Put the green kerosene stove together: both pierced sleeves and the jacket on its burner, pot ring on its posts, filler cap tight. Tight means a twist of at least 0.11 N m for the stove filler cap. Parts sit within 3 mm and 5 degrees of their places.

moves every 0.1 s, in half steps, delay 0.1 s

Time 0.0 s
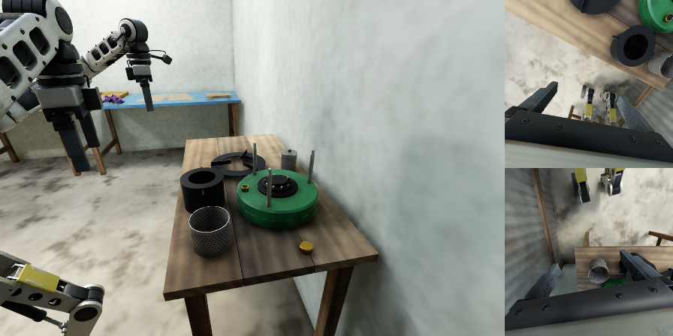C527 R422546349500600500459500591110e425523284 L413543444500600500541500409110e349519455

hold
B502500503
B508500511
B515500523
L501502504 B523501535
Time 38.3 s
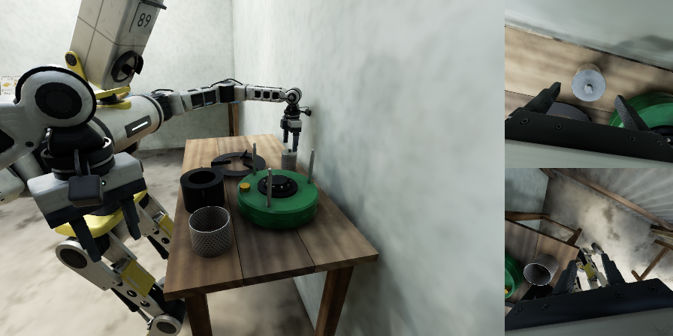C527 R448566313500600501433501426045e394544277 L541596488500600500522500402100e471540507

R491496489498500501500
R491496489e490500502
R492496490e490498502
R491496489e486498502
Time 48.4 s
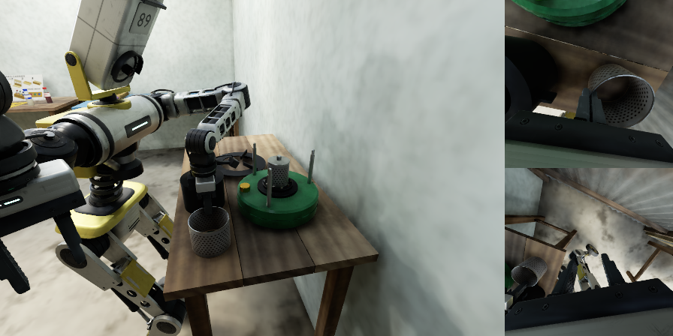C527 R437563299500600500433500426045e369528285 L467606384499600500522500403002e486536452

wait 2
L501488502
L504470505500498500500
L506438509499488498500
L508412514500476500500
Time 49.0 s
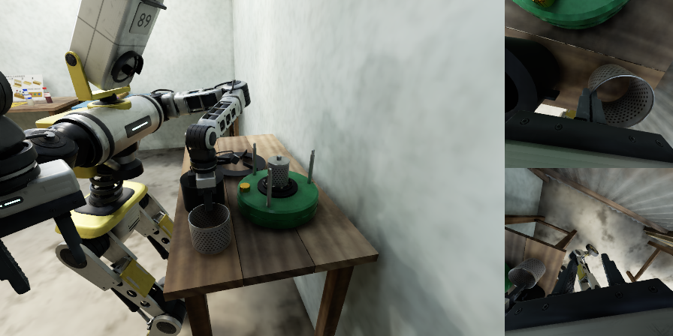C527 R437563299500600500433500426045e369528285 L467602385499600500524500403002e486535453

L513398521500470500500
L518396523500468500500
L518394523500466500500
L518394523500466500500e480444530
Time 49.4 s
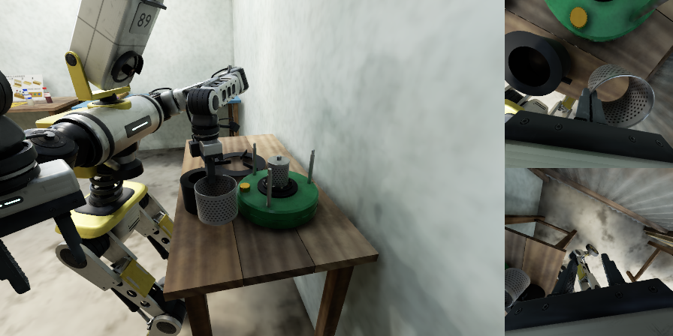C527 R437563299500600500433500426045e369528285 L470580390500600500545500411002e484524460

L520394522500466500500e476444527
L522398523500466500500e476450525
L532410530500466500500
L544428540499464498500
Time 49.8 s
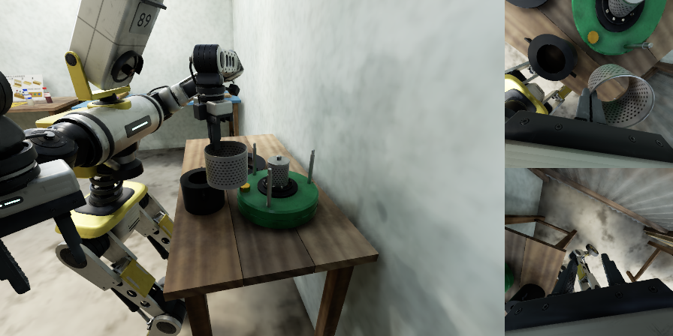C527 R437563299500600500433500426045e369528285 L475558395500600500566500425002e479513465

L561458555499464498500
L574484567500464500500
L583502572500462500500
L583510572502462499500
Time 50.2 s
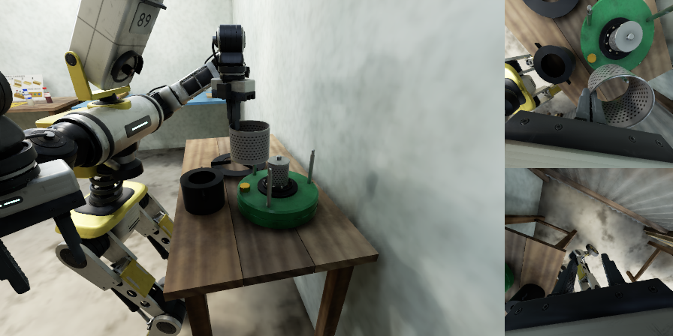C527 R437563299500600500433500426045e369528285 L489550407499600499584500446002e477511475

L576518566502466499500
L571526558501470497500
L552524544499480498500
L533516528499490498500e498506516
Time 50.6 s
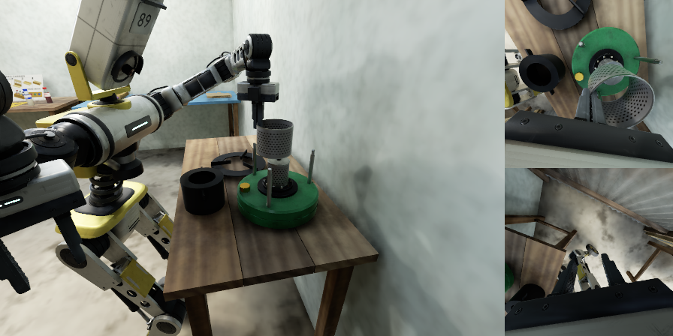C527 R437563299500600500433500426045e369528285 L505554421500600500595500468002e476515484

L513508512
L503500503
L500500500
hold
hold
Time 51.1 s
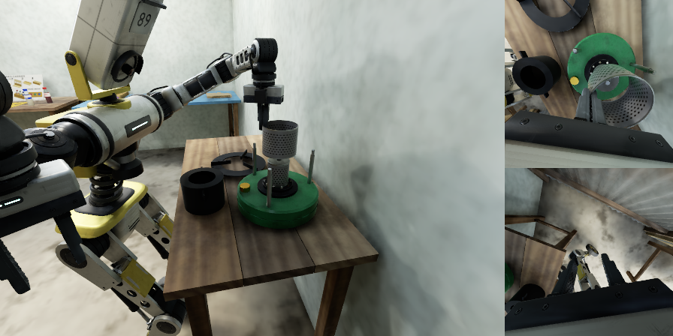C527 R437563299500600500433500426045e369528285 L508556423500600500596500471002e476516486

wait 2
L500514500
L502534499501500502500
L502562499
L502584499
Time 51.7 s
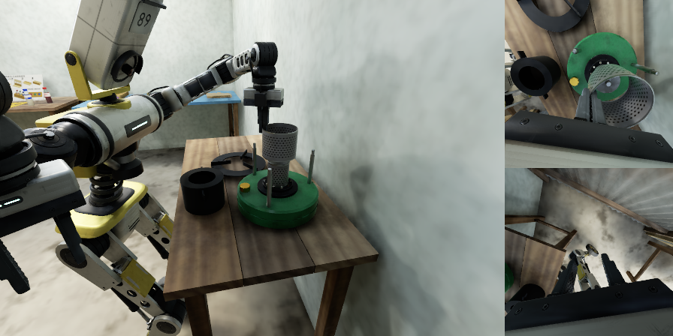C527 R437563299500600500433500426045e369528285 L508559423500600500596500471002e477518487

L500592500
L500586500
L500566500
L498544501e501512504
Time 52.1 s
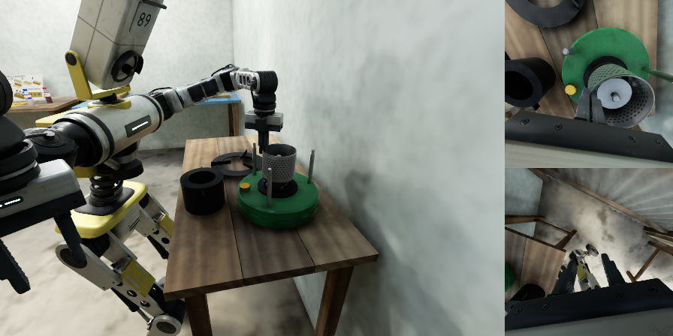C527 R437563299500600500433500426045e369528285 L508578423499600501596501471002e479526489

L497530499
L499520498
L500512500
hold
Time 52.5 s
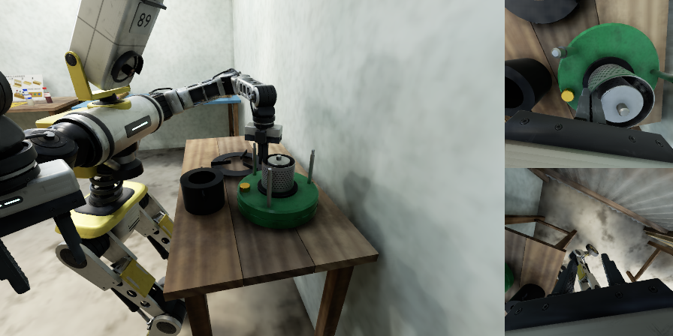C527 R437563299500600500433500426045e369528285 L508586423499600500596501471002e480529489

hold
hold
hold
L500502500502500499514
L498502501502500499509
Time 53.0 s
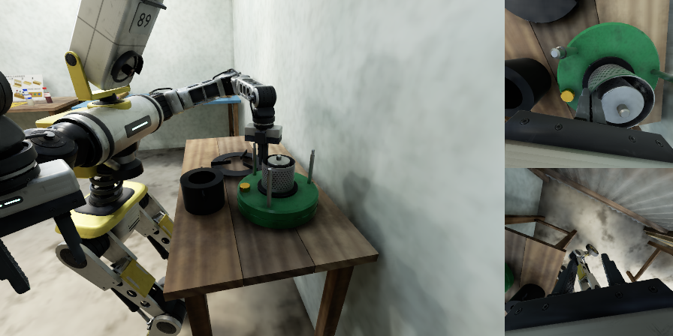C527 R437563299500600500433500426045e369528285 L508586423500600500596500471002e479529490

hold
hold
hold
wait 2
L500488500
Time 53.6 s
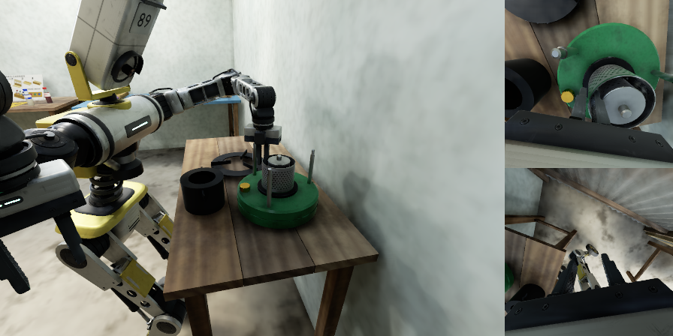C527 R437563299500600500433500426045e369528285 L508586423500600501596500471011e480529489

L500472500
L497446497500498500500
L486432493500496500519
L459456480500486500500
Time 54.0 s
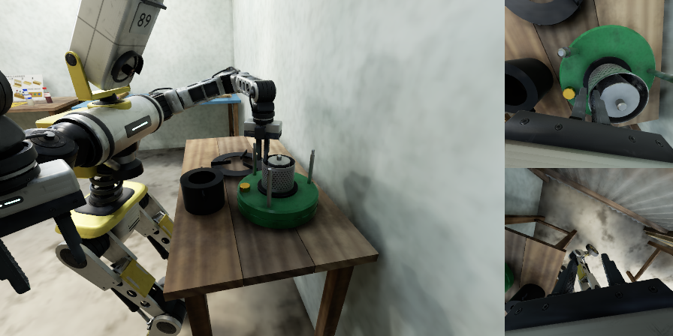C527 R437563299500600500433500426045e369528285 L507580423500600500596500471011e479526489

L433492467501474502500
L419520459501472502500
L417534456500472500500e506490476
L417542456500474500500e508490471
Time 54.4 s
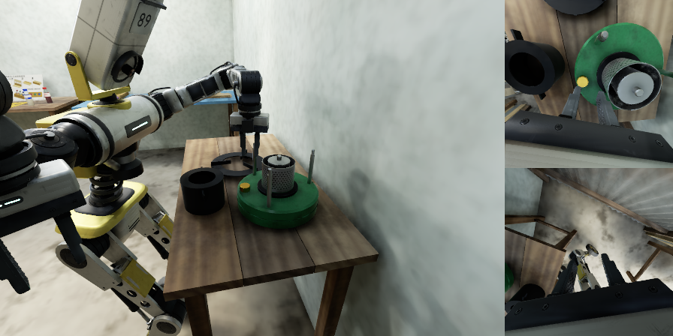C527 R437563299500600500433500426045e369528285 L495576417500600501599500486030e479522487

L416542458498474501500
L416544458498474501500
L418544458500472500500
L423542460501474502500
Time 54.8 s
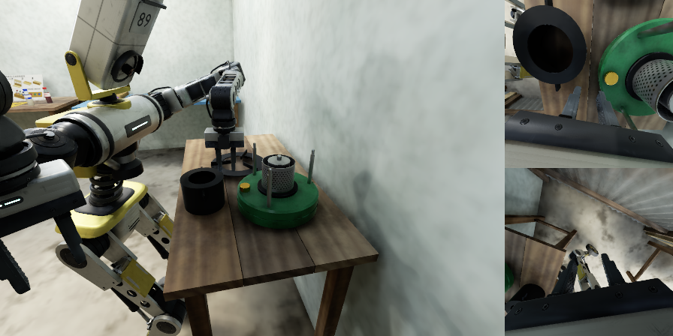C527 R437563299500600500433500426045e369528285 L477585408500600500600500506030e481521479

L429536464498478501500
L448526473498486501500
L468516485
L486508493
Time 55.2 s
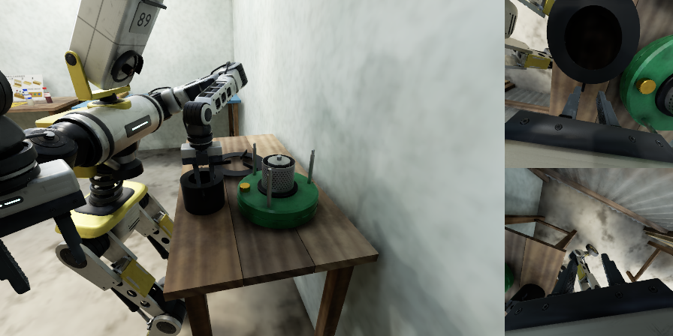C527 R437563299500600500433500426045e369528285 L462593400500600500598500521030e483521467

hold
hold
hold
hold
L500510500500498500500
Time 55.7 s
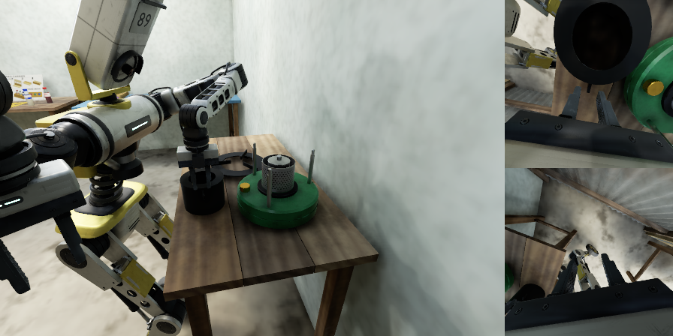C527 R437563299500600500433500426045e369528285 L460594399500600500598500521030e483522465

L502522499
L502540499
L500552500e506518489
L499554503
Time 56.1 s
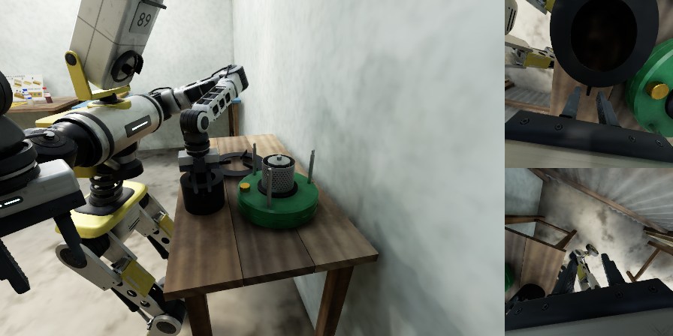C527 R437563299500600500433500426045e369528285 L461599399500600500597500522030e484524464

L499548503
L500536504
L500524504499500498470
L499514503
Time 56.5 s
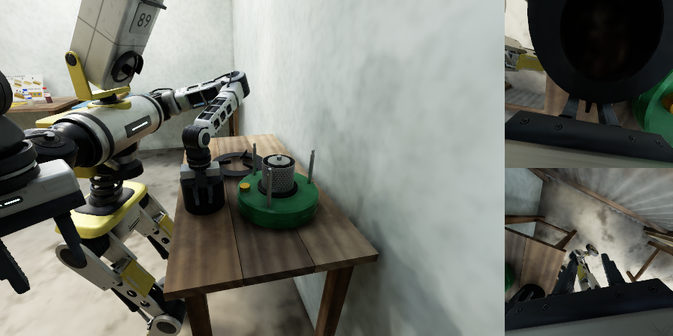C527 R437563299500600500433500426045e369528285 L461609400500600500597500522030e485528462

hold
hold
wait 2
L503488501
L504468500
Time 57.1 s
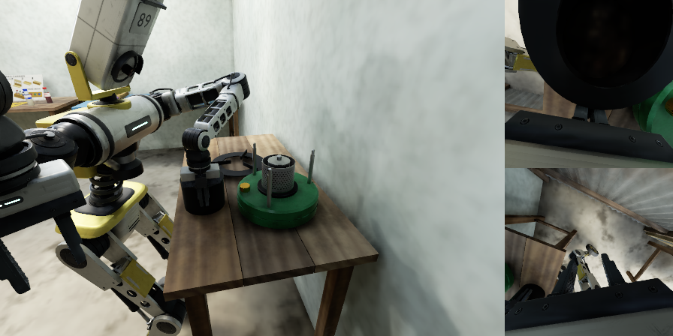C527 R437563299500600500433500426045e369528285 L460611400500600500598500522006e485529462

L511434500
L519408499
L526394500
L532392500501502502500
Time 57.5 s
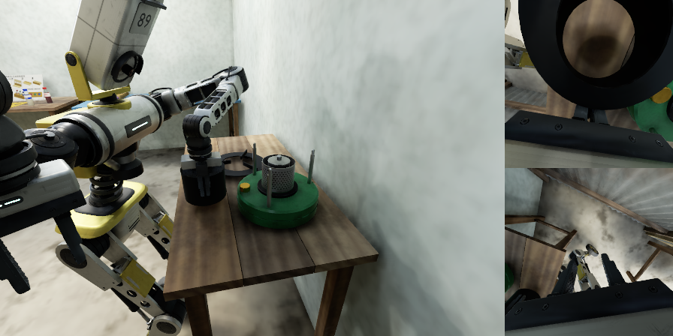C527 R437563299500600500433500426045e369528285 L463598400501600499597500522006e483523466

L539394500
L543396500
L547396498502500499500e481462506
L551400497e482464499
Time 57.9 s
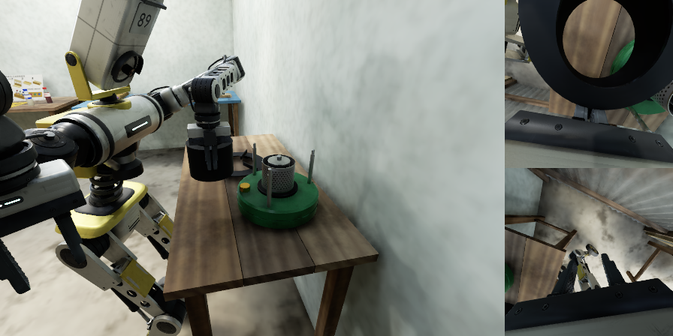C527 R437563299500600500433500426045e369528285 L471575400500600499598501521006e480515472

L562412499e487474494
L579432498e495488487
L596460498502502499500e504502479
L607486498e511514474
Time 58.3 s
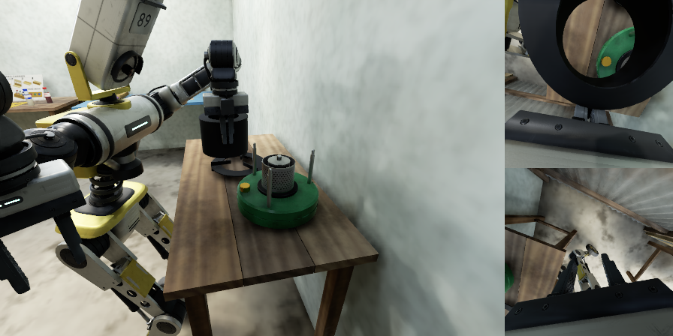C527 R437563299500600500433500426045e369528285 L485556399500600500598500521006e477510471

L614504499e514520466
L614512499e514522460
L607520498e514524454
L597526500e512528450
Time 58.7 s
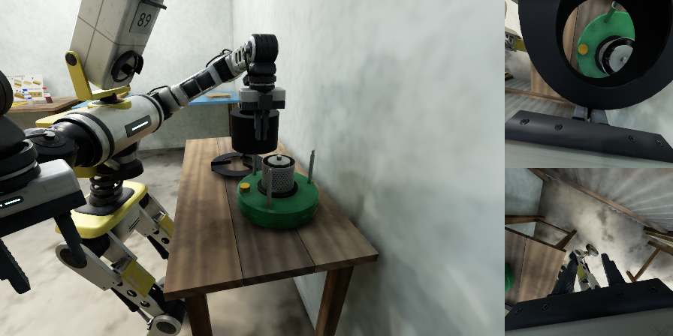C527 R437563299500600500433500426045e369528285 L508555399499600500598501520006e480514464

L573524499e509524458
L545518499e505516470
L522510500e502506484
hold
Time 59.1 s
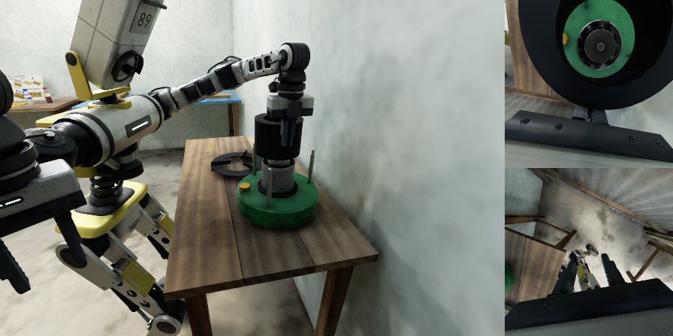C527 R437563299500600500433500426045e369528285 L524560399499600500598501520006e482519456

hold
hold
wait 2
L498500501503500501500
hold
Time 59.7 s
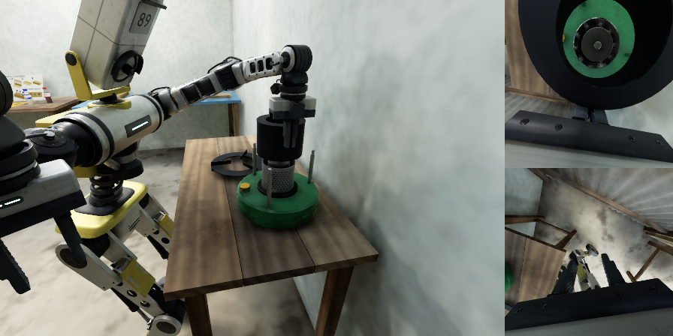C527 R437563299500600500433500426045e369528285 L525560399500600500598500520006e482519455

hold
L500498500
L500500500
L499510498
L499524498500500500500
L499548498
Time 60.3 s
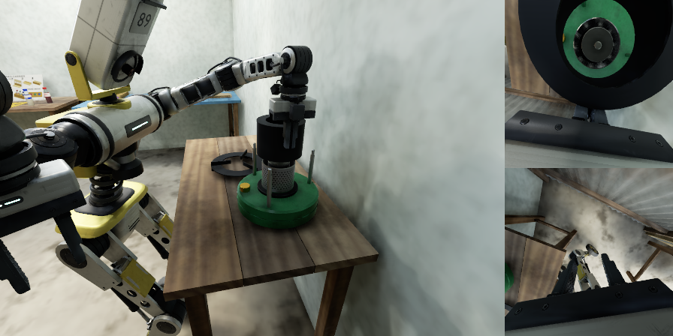C527 R437563299500600500433500426045e369528285 L525562399500600500598500520006e482519455

L500568500
L499580503
L499582503
L498576501
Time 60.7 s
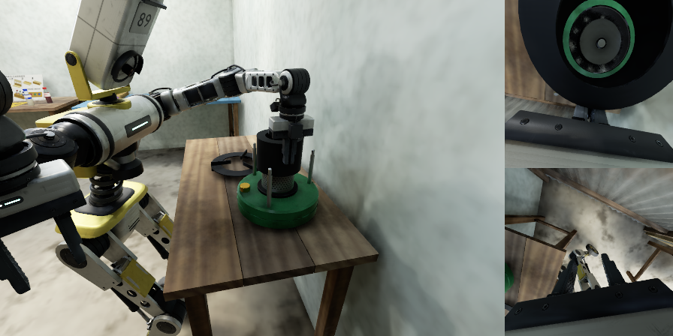C527 R437563299500600500433500426045e369528285 L525575398500600500598500520006e484525458

L500564500
L500546500
L498530501
L498520501
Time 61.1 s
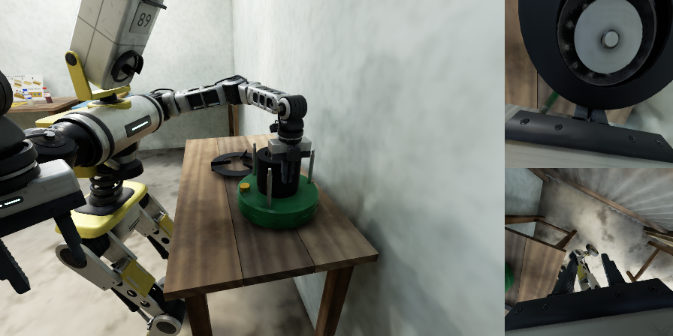C527 R437563299500600500433500426045e369528285 L525590398500600500598500520006e486532459

L500518500
L500510500
hold
hold
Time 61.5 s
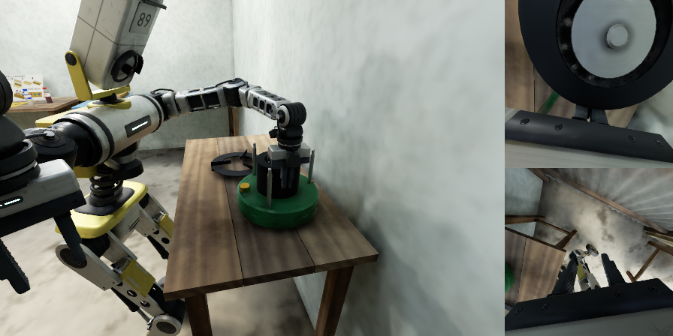C527 R437563299500600500433500426045e369528285 L525593398500600500598500520006e486534459

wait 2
L500504500500500500515
hold
L500502500
hold
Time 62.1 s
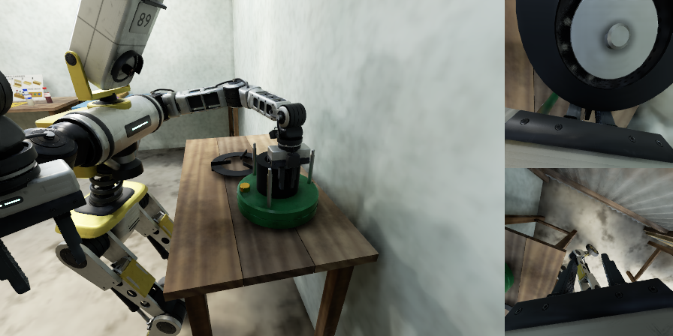C527 R437563299500600500433500426045e369528285 L525594398500600500598500520021e486534459

hold
L500500496
L501500493
hold
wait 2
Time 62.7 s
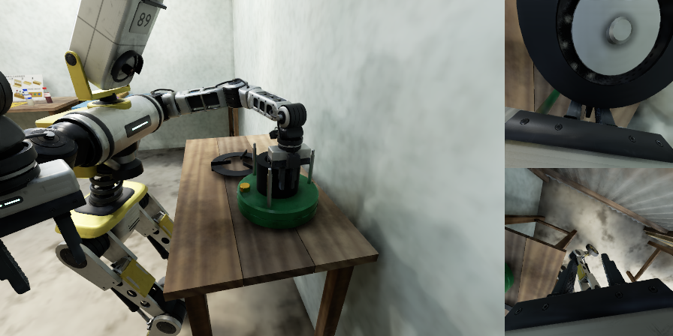C527 R437563299500600500433500426045e369528285 L525594397500600500598500520021e486534458

L501486502
L501468502
L500440500
L497418503500502500500
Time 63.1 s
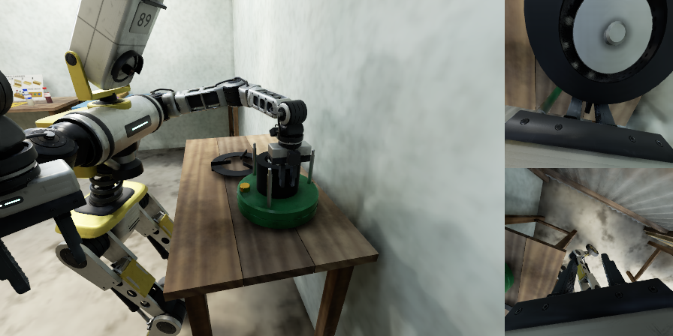C527 R437563299500600500433500426045e369528285 L525590398500600500598500520021e486533458

L492410518500510500500
L487418542500518500540
L476442568500524500540e485464571
L467468589501528502540
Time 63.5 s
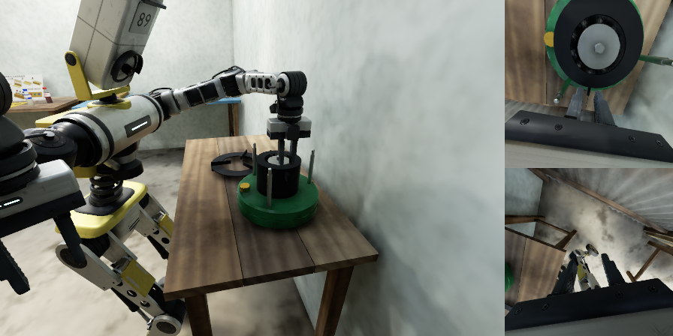C527 R437563299500600500433500426045e369528285 L523573402500600499599500513022e484525462

L462484599501528502540
L463492601500528500540
L463498601500528500518
L461500602501528502500
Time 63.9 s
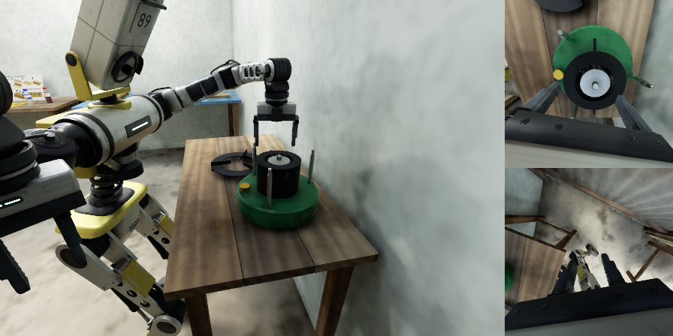C527 R437563299500600500433500426045e369528285 L516567422501600499600499493102e479522484

L461500602501526502500
L463502601503526501500
L463504601503528501500e444516581
L463508601501528502500e440520576
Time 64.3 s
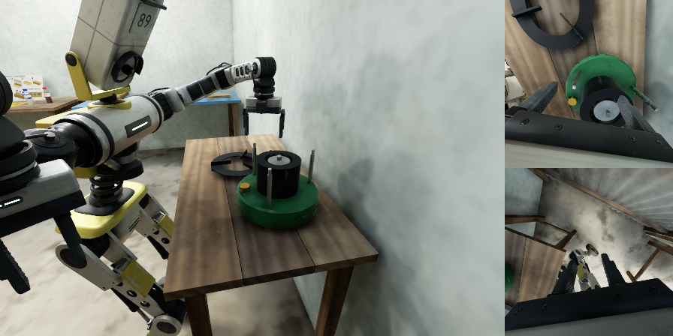C527 R437563299500600500433500426045e369528285 L508567444501600500596499473110e470525504

L466530591501528502500e442532569
L471554578501530502500e446540558
L478578558501530502500e455540544
L486594540500528500500
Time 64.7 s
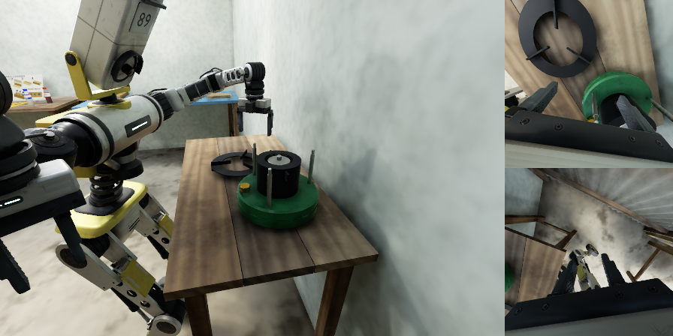C527 R437563299500600500433500426045e369528285 L501574463500600500588500453110e457532520

L489602532500526500500
L489600530500526500500
L489596530500526500500
L489588526500524500500
